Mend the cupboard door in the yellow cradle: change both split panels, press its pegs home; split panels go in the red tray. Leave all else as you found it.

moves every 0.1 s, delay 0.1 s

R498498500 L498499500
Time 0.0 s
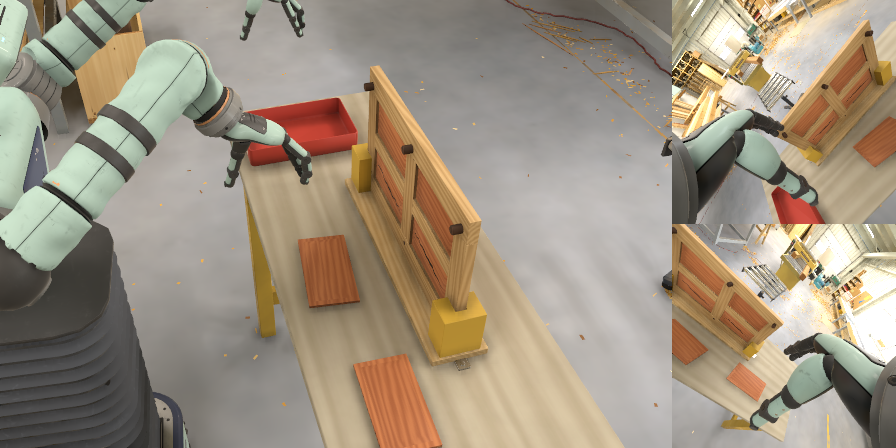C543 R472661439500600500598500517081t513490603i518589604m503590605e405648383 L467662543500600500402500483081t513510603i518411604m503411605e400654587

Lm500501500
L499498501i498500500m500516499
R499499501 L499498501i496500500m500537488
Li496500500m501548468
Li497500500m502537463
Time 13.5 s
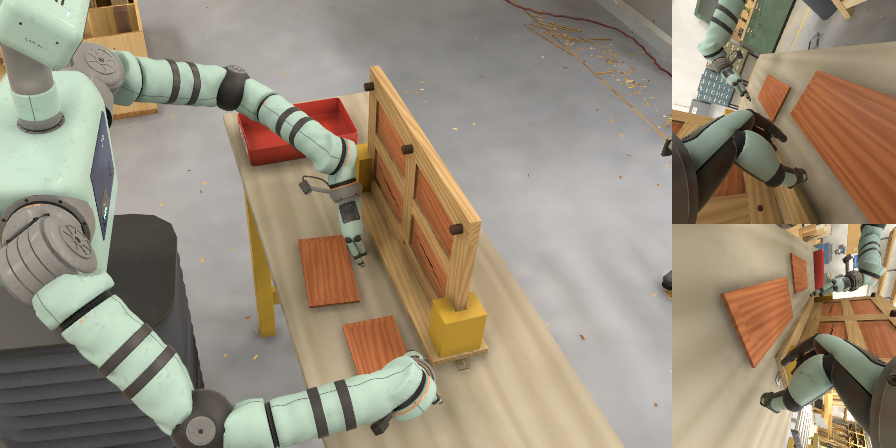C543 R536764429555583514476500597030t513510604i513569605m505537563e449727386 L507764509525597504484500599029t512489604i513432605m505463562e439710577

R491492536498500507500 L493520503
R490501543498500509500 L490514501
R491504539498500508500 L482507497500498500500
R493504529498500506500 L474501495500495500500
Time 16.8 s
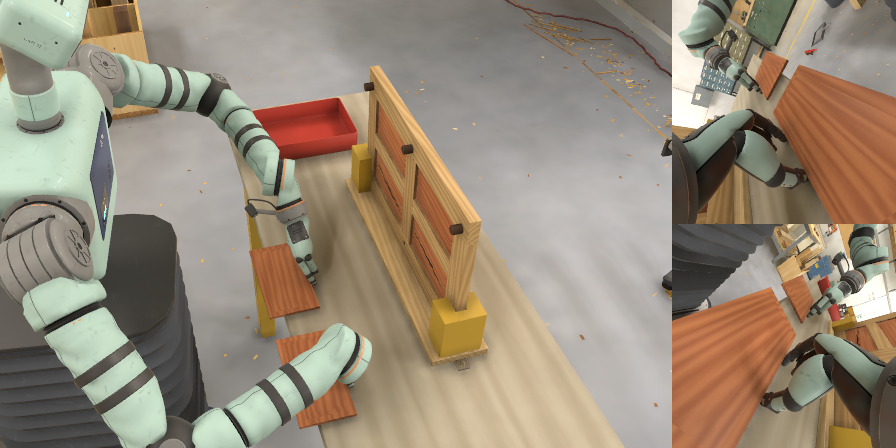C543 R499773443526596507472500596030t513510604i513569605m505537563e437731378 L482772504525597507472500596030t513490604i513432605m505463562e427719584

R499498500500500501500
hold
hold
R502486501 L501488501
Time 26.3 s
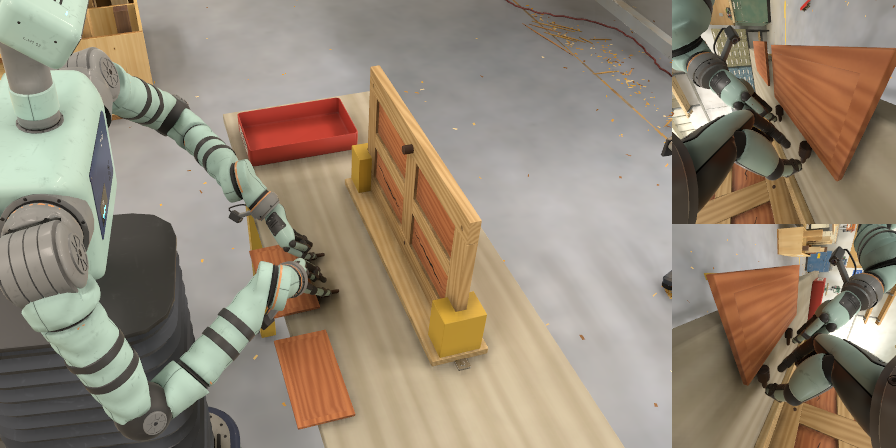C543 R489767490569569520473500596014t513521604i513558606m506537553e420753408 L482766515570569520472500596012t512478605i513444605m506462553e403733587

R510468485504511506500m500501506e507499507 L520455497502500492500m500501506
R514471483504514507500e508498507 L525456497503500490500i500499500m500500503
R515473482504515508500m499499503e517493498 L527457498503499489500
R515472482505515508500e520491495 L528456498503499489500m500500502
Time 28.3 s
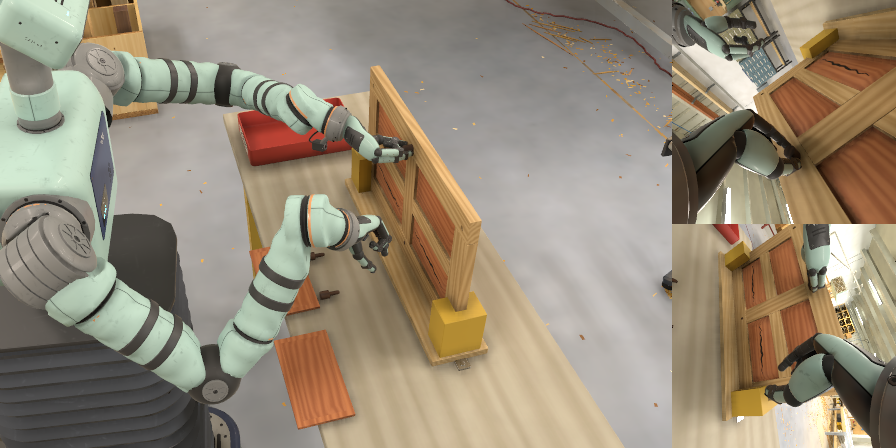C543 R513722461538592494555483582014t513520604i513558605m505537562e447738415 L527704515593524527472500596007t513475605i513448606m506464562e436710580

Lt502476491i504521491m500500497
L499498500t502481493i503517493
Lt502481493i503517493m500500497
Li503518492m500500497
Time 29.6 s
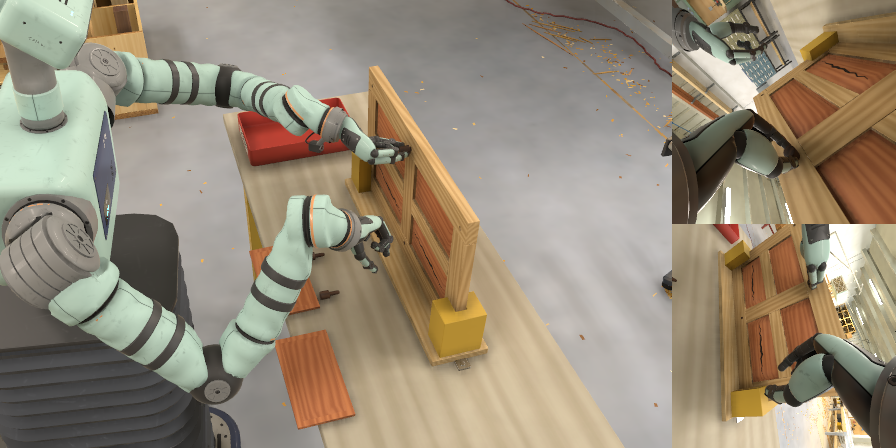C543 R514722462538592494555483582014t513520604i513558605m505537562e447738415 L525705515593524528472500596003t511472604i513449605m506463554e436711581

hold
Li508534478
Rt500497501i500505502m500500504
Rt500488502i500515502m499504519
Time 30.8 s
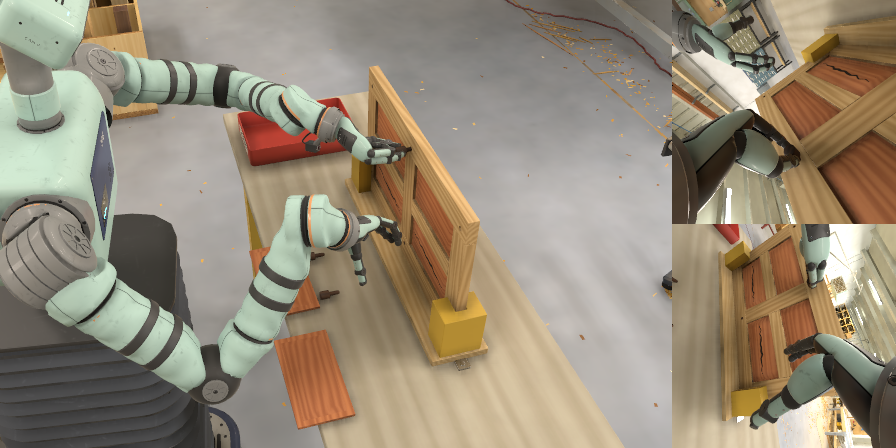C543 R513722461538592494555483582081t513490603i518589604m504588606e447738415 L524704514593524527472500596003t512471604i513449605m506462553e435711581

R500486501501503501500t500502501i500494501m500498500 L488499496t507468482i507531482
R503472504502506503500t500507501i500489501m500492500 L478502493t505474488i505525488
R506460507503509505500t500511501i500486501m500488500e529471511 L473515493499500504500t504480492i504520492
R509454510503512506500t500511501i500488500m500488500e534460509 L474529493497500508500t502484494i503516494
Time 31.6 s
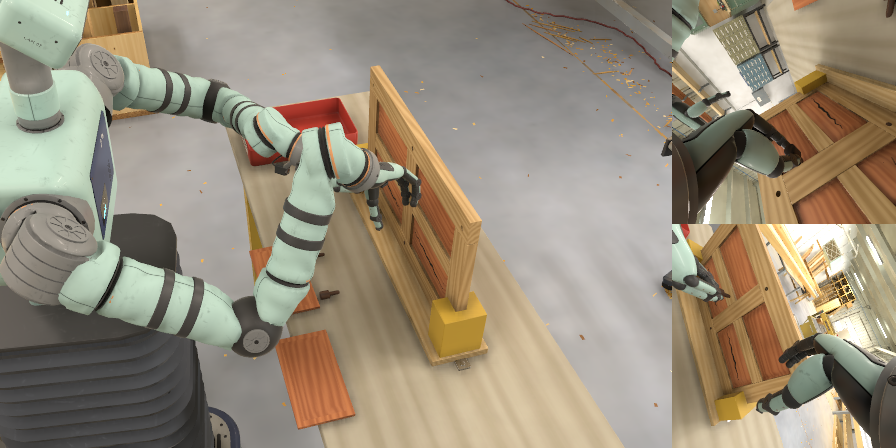C543 R522696468522597493577487563051t513505605i518566606m504569605e467712426 L507724509588540526472500596004t515472604i513448605m506462553e426724580

R528479516504515507500t500511500m500495500 L476542493497500511500t500491497i501509497
R529487516504515507500t500504500i500495500m500499500 L476542493497500511500t500491498
R529496515505515506500i500499500m500498500 L477542493497500511500t500492498i501509498
R527503514504514506500t500503500m500499500e505473509 L477542493497501511500i501508498
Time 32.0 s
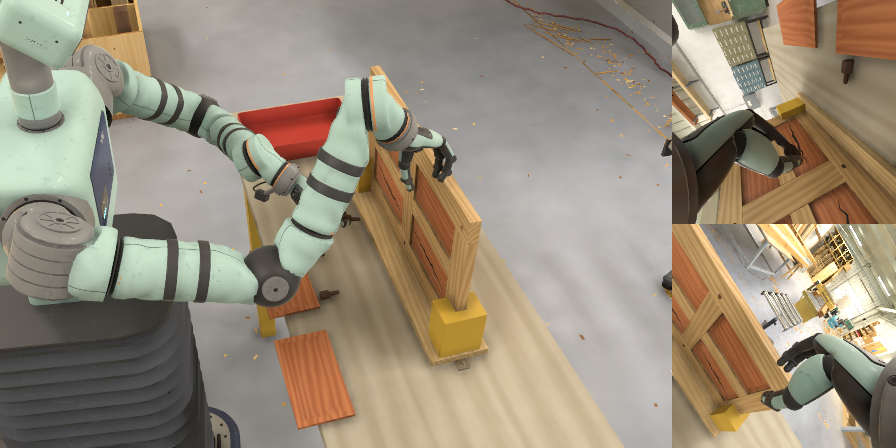C543 R534688475508600495590495543038t513513605i518562605m504564605e472696434 L497743506580555524472500596005t514473604i513448605m506462553e418732579

R522507511504512505500t500504500i500498500e504477503 L477542493497501511500
R515507507503509503500t500502500i499500500e502484502 L478541493497500511500
R507504503t500502500i500499500m500499500 L485536495498500507500
R501501501501501499500i500501500 L492531497499500503500t499492498
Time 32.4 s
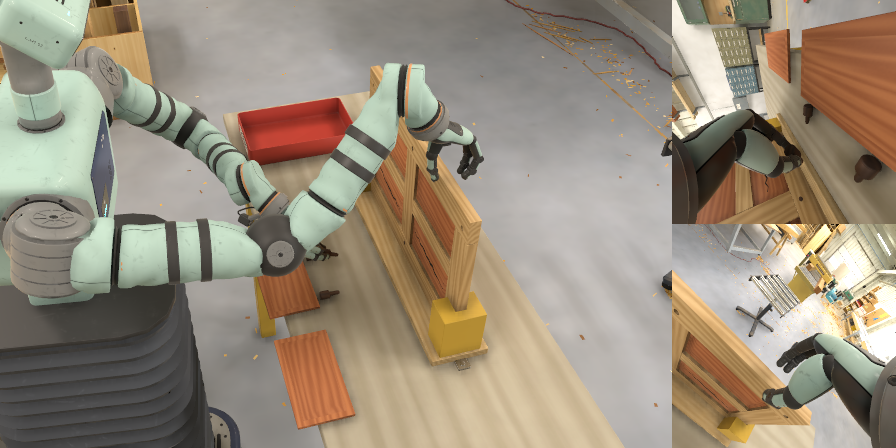C543 R543691480499600499596501528035t513515604i518561605m504563605e473688436 L487763503570568520472500596005t514473604i513448605m506462553e411738577

R499499499 L497522499
L499514500
L499506500
hold
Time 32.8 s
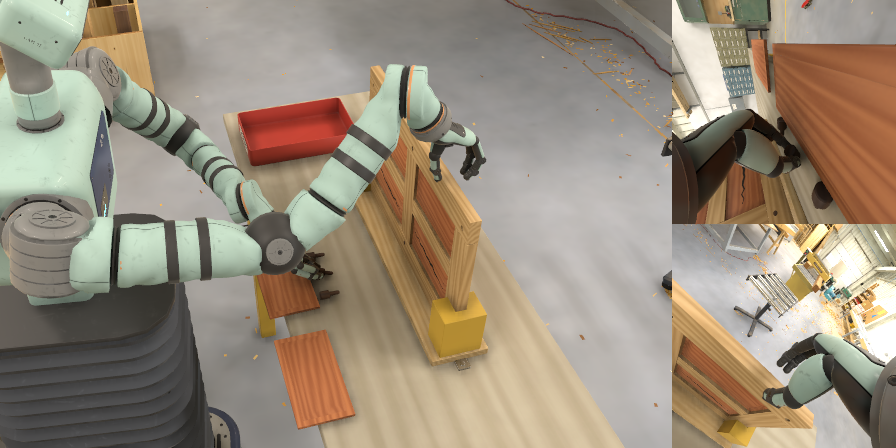C543 R543691480500600500596500528034t513516605i518562606m504562605e473689436 L486772503570569520472500596005t513473605i513448605m506462553e409740576

hold
Lt501496499i501504499
Rm500501500 L499497499t501500500i500501500
Lt500501500i500499500
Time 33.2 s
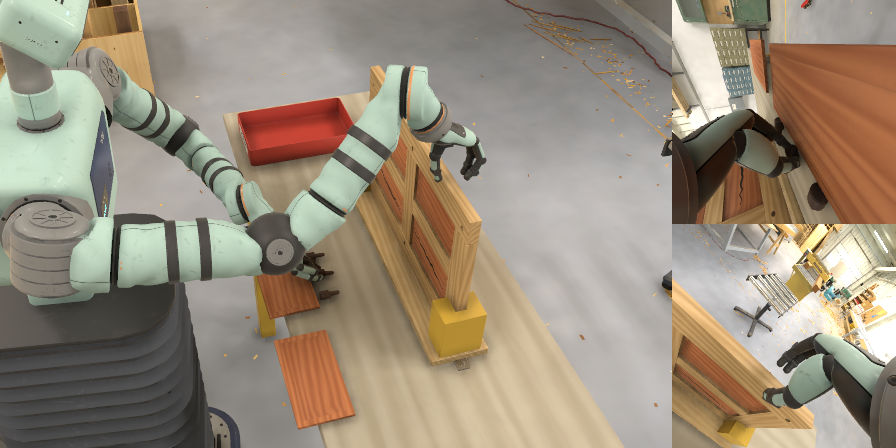C543 R543691480500600500596500528034t513516605i518562606m504562605e473689436 L486772503570569520472500596005t512473605i513448605m506462553e408740576

L499496499t500502500i500498500
L498488499t500502500i500498500
L497480499t500503500i500497500
L496477499t500505500i500496500m500501503
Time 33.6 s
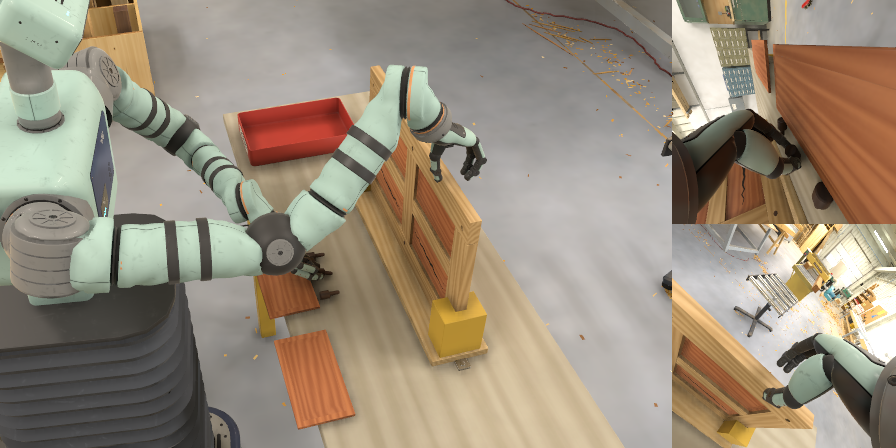C543 R543691480500600500596500528034t513516605i518562606m504563605e473689436 L486770503570569520472500596008t513475605i513446606m506462553e409739577

L496478499m500501506
L498485499m500502506
Lt500501500m499500505
Lm499500504
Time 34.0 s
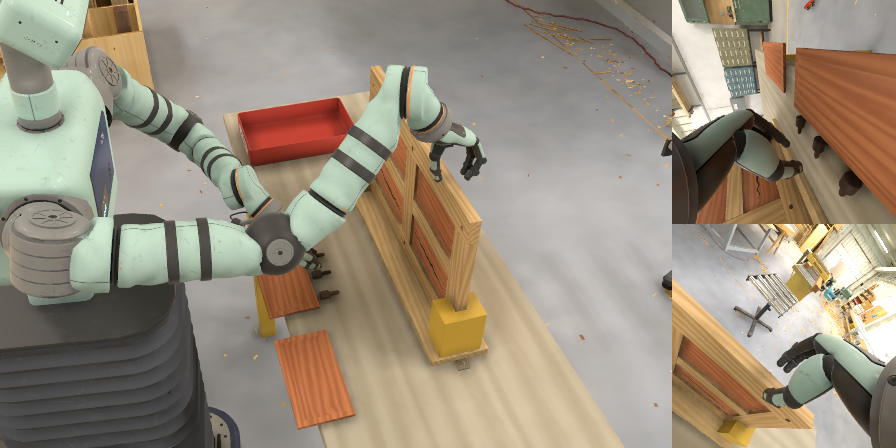C543 R543691480500600500596500528034t513516605i518562606m504563605e473689436 L485762503570569520472500596014t512479605i513442606m506464558e411737578

Lm500500502
hold
Lt500503501i500496501m500500504
Lt500512501i500485501m499499517
Lt500523500i501478500m497476538
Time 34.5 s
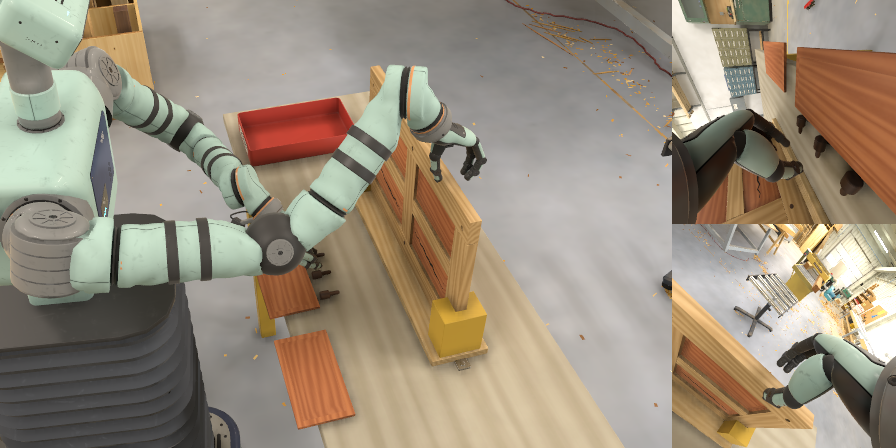C543 R543691480500600500596500528034t513516605i518562606m504563605e473689436 L485762503570569520472500596017t512481605i513440606m505464563e411737578

Lt501527498i504478499m497456539
Li504483497m498454526
Li504490498m500469509
Lm501482501
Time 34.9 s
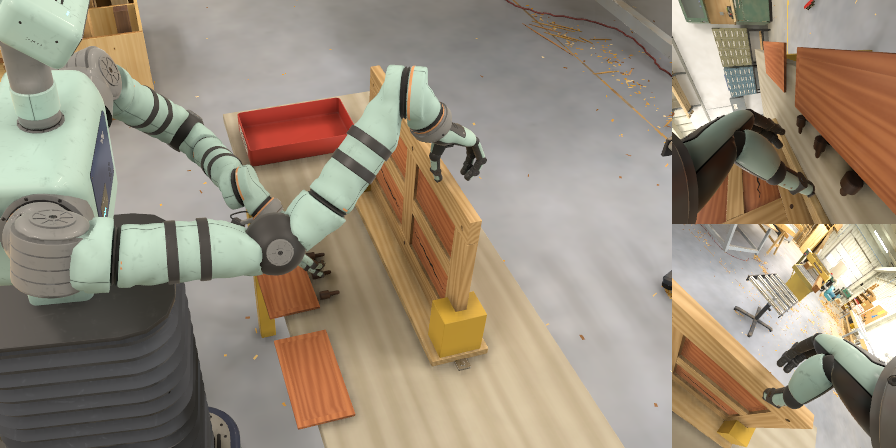C543 R543691480500600500596500528034t513516605i518562606m504563605e473689436 L485762503570569520472500596072t513506605i516415606m502428605e411737578

Lt500502499m501491499
hold
R498500499 L499496500t500494501i500503501m500501499
R498508500 L502486504498496501500t499488501i500509501m500508500
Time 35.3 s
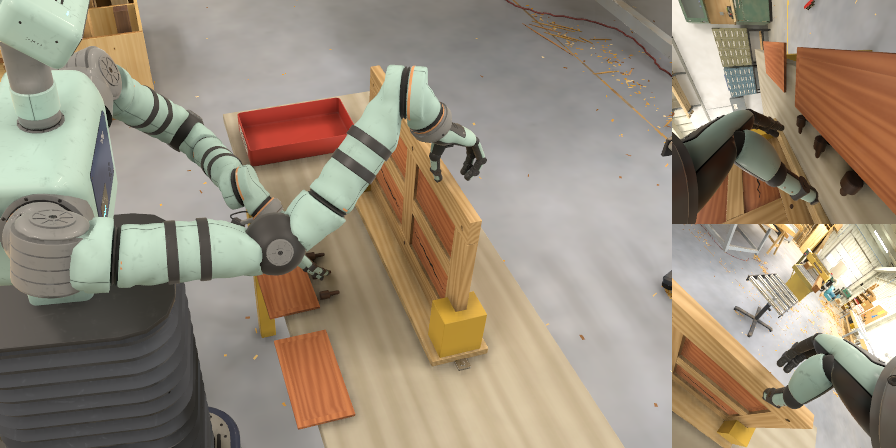C543 R543691480500600500596500528034t513516605i518562606m504563605e473689436 L485762503570569520472500596081t513510603i518411604m503411605e411737578

R499517500 L506474509496492503500t499484501i500512501m500512500
R499519500 L510463512494488504500t500487500i500511500m500513500
R499517499 L512455515493485504500t500488500i500510499m500512500
R498510499 L512452516492484504500t500493500i500510500m500512500
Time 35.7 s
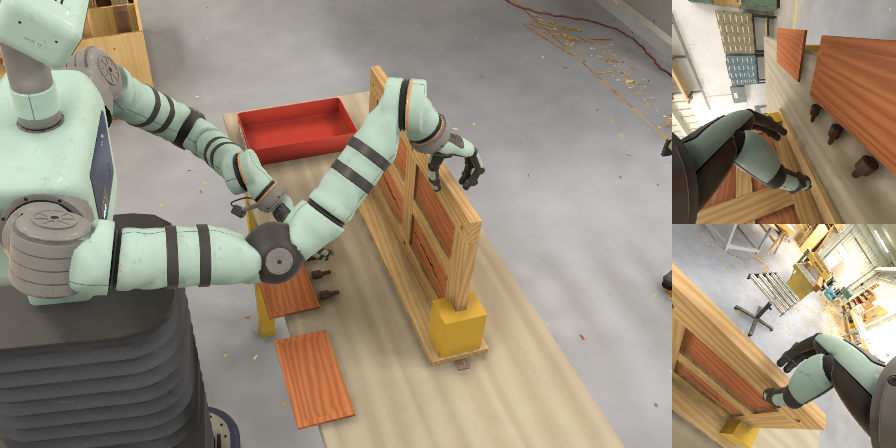C543 R543699481500600500596500528034t513516605i518562606m504563605e472695434 L488749507563574524459506591057t513494604i518425606m503424605e415735578

L511452516492484504500t500491500i500511500m500512500
L511454517492484505500t500493500i500501500m500501500
L511455517492484505500t500499500i500501500m500501500
L511457516492484504500t500501500i500502500m500501500
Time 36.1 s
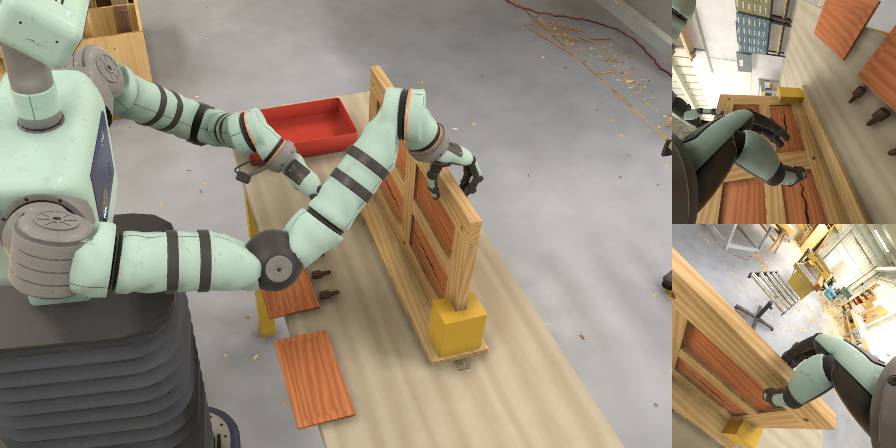C543 R543701480500600500596500528034t513516605i518562606m504563605e472696434 L492732514553580527441512579039t513486604i518434605m503435605e422731576

L511459516492484504500t500494499i500508499m500505499
L511460516492484504500t500499500i500502500m500502500
L511461517493484504500t500497500i500502500m500501500
L511464517493484505500t501492499i500505500m500503500
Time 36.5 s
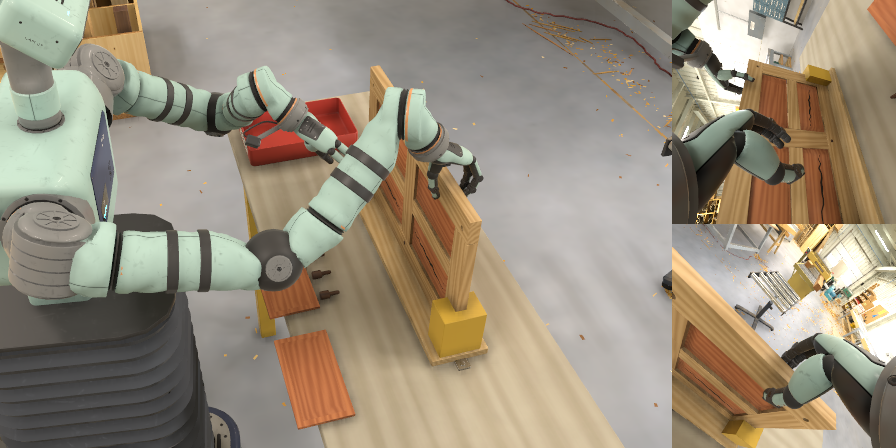C543 R543701480500600500596500528034t513516605i518562606m504563605e472696434 L497715522540587528423517561033t513483604i518438605m503437605e432723574

L511467517492484505500t500501500i500501500m500501500
L511470517492484504500i500499500
L512472517492485504500
L512475518492485504500
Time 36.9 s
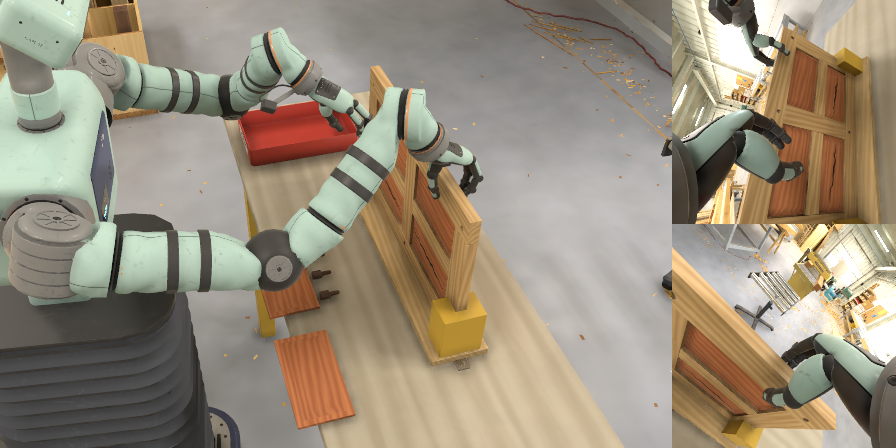C543 R543701480500600500596500528034t513516605i518562606m504563605e472696434 L503699531526594524408516536032t513482604i518438605m503438605e441709574

L513478518492484504500
L514482518492484504500
L515486518493484504500
L516490519493485504500
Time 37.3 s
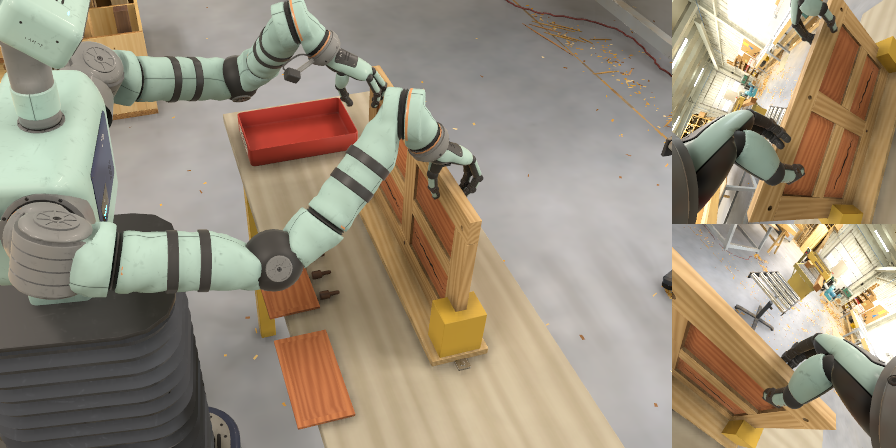C543 R543701480500600500596500528034t513516605i518562606m504563605e472696434 L509691539514598517401512511034t513484604i518437605m503437605e445700575

L516493519492485504500
L518497520492484504500e506493493
L519502520492484504500
L517509517493486503500
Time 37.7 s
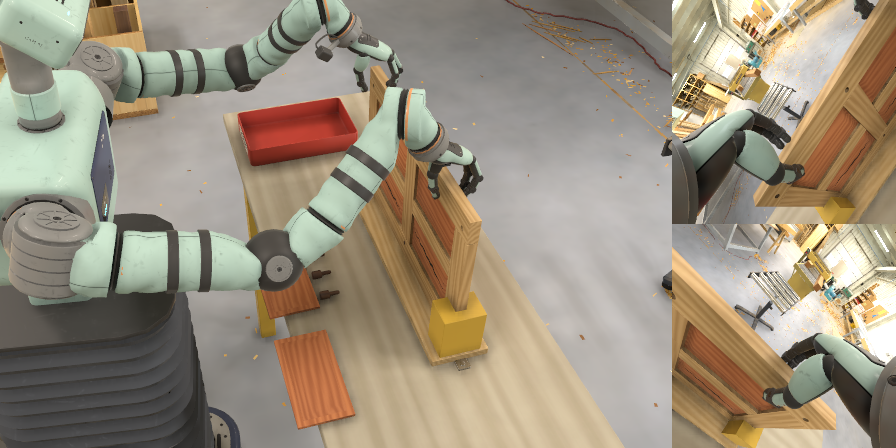C543 R543700480500600500596500528034t513516605i518562606m504563605e472696434 L516690546505600508401506489034t513484604i518437605m503437605e447696573

Rt500503500i500496500m500497500 L514516514495489502500t500498500i500503500m500502500
Rt500508500i500494500m500492500 L508521508498494501500t500492500i500508500m500508500
Rt500511500m500489500 L502522502500498500500t500496500i500505500m500504500
Rt500505500i500494500m500495500 L498514499t500494499i500503499
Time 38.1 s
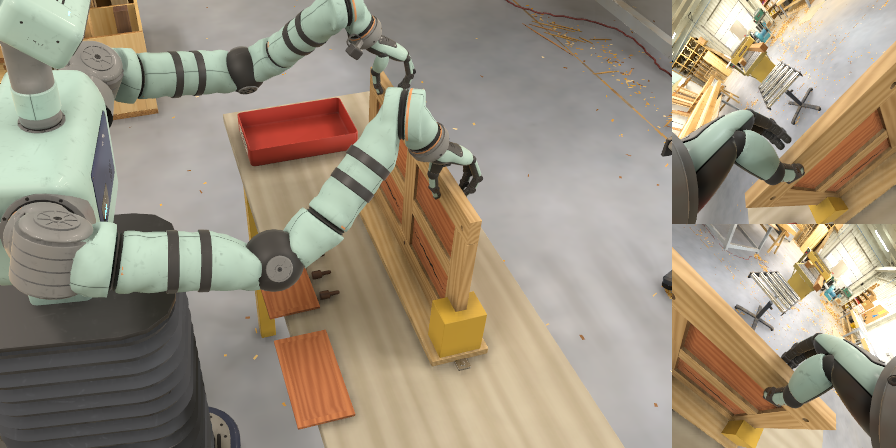C543 R543701481500600500596500528026t513520605i518558606m504558605e472696434 L523698553499600500404499473026t513480604i518442605m503442605e447699572

Rt500504500i500494500m500495500 L498504499t500500501i500502500m500501500
Rt500502499i500497499m500499499 Lt500497500i500504500m500504500
Rt501510497i500494498m500496498 Lt500500501
Rt501517494i499491496m500495497 Lt500501500i500504500m500505500
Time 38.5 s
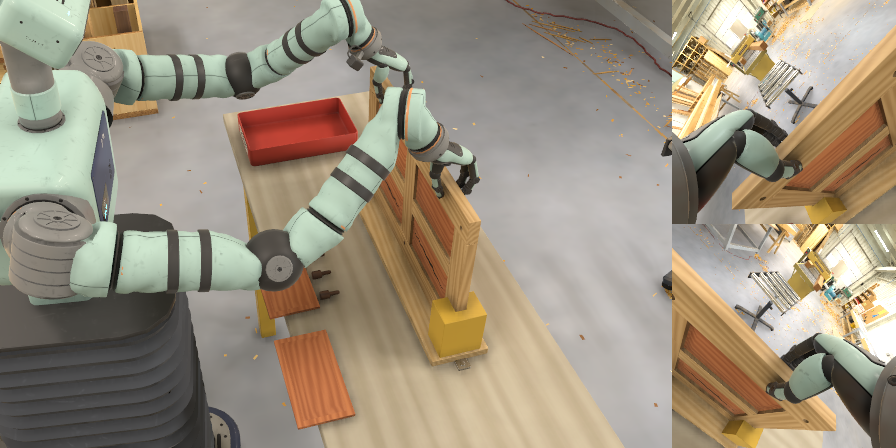C543 R543700481500600500596500528018t513524605i518554606m504554606e472696434 L523700553500600500404500473022t513478605i518445605m503443605e446700573

Rt501517494i499490496m500494497 Lt500495499m500500499
Rt501517494i499489496m500493498 Lt501488497i500506498m500502499
Lt502481494i499510496m500503498
Lt502482494i499511495
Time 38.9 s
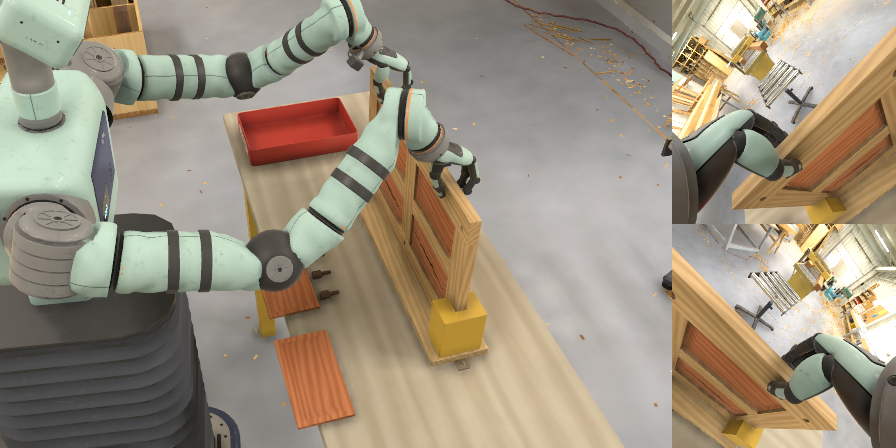C543 R543701481500600500596500528015t513526604i517553605m503554605e472696434 L523700553500600500404500473016t513475604i518448605m503447604e446700573

R499496499 L498496499t502482494i499512496m500505498
R499486499 L498486499
R497475498 L497475499
R489471496 L490471497
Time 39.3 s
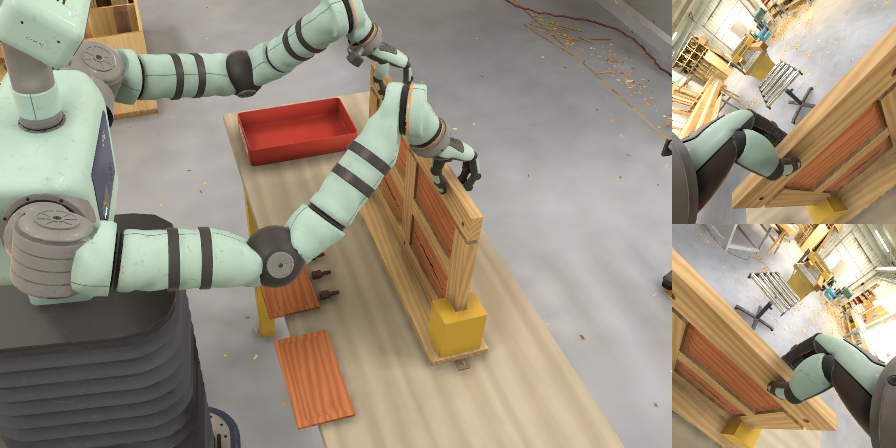C543 R543697481500600500596500528015t513526604i517553605m503554605e472694435 L523697553500600500404500473015t513475604i517448605m503447604e447699572

R479473494 L480472494
R465484490e499513492 L465483489e492492517
R454499486500500501500e496528485 L454497486e480489534
R455517487e492538487 L455516487e475495536
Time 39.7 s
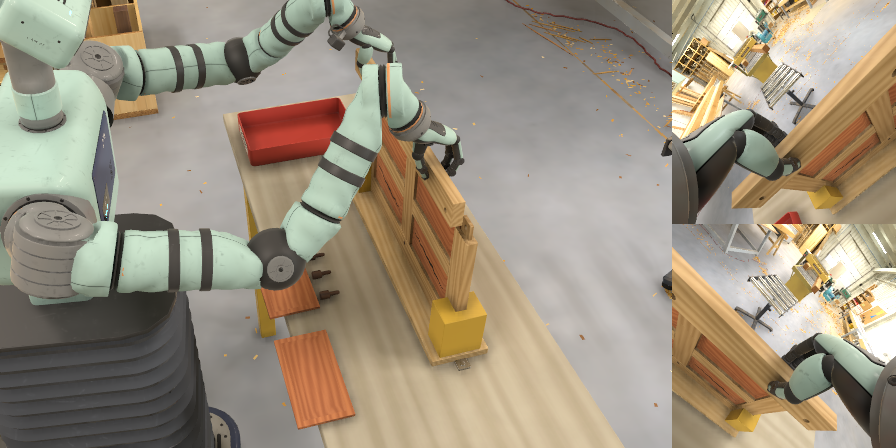C543 R533689477501600500596499528015t513526604i517553605m503554605e472694434 L512689549501600500404501473015t513475604i517448605m503447604e446693576

R464531489e489539483 L463532490e478512524
R479543493e488535478 L478544494e483530509
R492550496e486532480 L492550497e486541499
R498554498 L498553498e485545494
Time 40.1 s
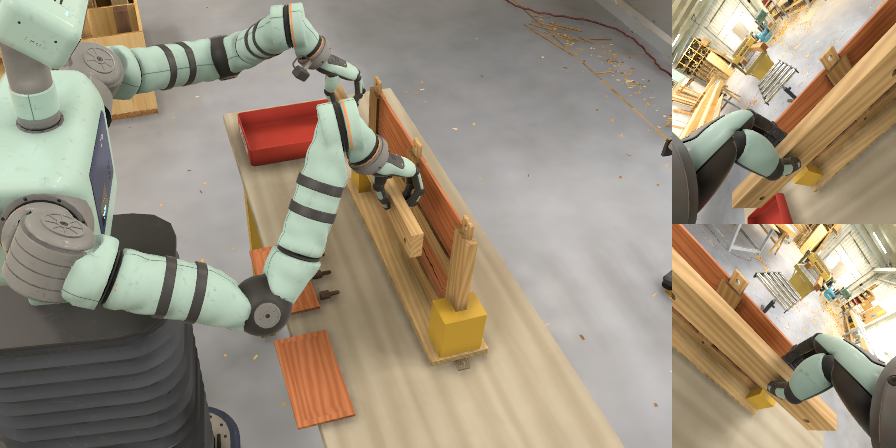C543 R520704474501600500596499528015t513526604i517553605m503554605e468711426 L499704546501600500404501473015t513475604i517448605m503447604e436698587

R499554498 L499553498
R498553499 L498552499
R497552499 L497551499e480539490
R497552499 L497552499e479536490
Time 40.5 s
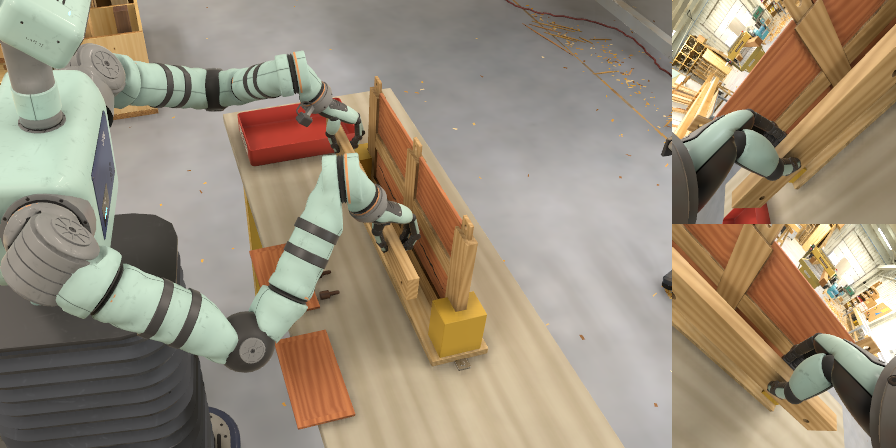C543 R520732474500600500596500528015t513526604i517553605m503554605e459727418 L499731546500600500404500473015t513475604i517448605m503447604e426720583

R498552499 L498553499t501483495
R499553499 L499553499
R499552499 L499551500
R499545499 L499544499
